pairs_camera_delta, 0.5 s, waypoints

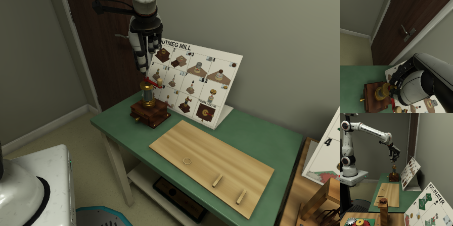R -98 -167 654, 2 80 60, -19 -59 79, 8, tips 21 52 177, 35 81 179, 9 81 178, -14 60 82, -31 58 74. Base. Camera 513, -2 -79 -61

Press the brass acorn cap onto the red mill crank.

position x=+5 y=-1 z=+24 rotation rx=+0.7 ry=-2.4 rz=-1.7 grip=-8 thumb thumb_x=+1 thumb_y=+8 thumb_z=-2 index index_x=-1 index_y=-5 index_z=-2 middle middle_x=+0 middle_y=-2 middle_z=-1 ring ring_x=+0 ring_y=-1 ring_z=+0 little little_x=+1 little_y=+0 little_z=+1 | base forward=+0 left=+0 turn_left=+0.0
